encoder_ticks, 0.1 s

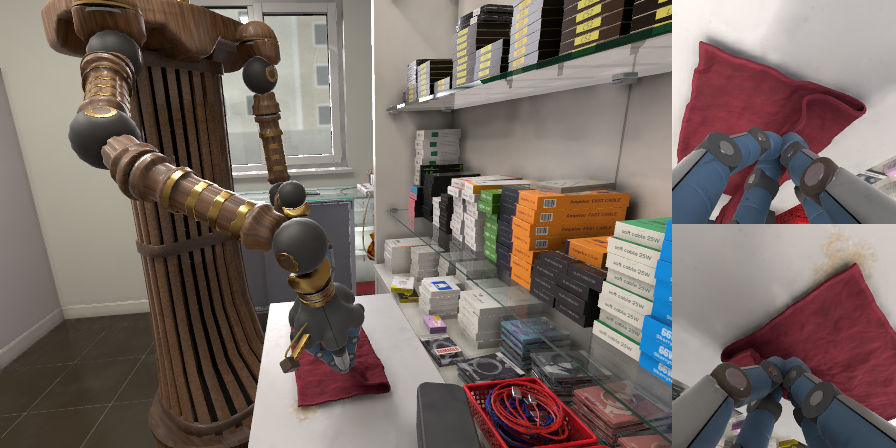R joints 33 63 -96 49 96 -66 -133, 788 -219 857, -7 37 -93, -81 52 27, 3, tips 0 -9 181, 8 2 183, 1 14 184, -12 -2 184. L joints -87 -8 49 110 -4 -82 -22, 551 -9 857, 41 -11 -90, -44 85 -30, 0, tips 0 8 183, 12 -2 180, 1 -11 184, -13 1 182. Torso joints 517. Camera 1159 -672 1273, -61 75 -24, 78 62 -4
2425,2761,959,2609,3137,1300,530,3,0,-9,181,8,2,183,1,14,184,-12,-2,184,1063,1959,2611,3301,2001,1119,1802,0,0,8,183,12,-2,180,1,-11,184,-13,1,182,517

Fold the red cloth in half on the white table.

2433,2761,956,2620,3134,1300,534,0,0,8,171,-20,0,168,0,-15,167,19,0,168,1061,1957,2606,3302,1999,1119,1809,0,0,-12,172,-10,0,167,0,17,168,11,0,167,517
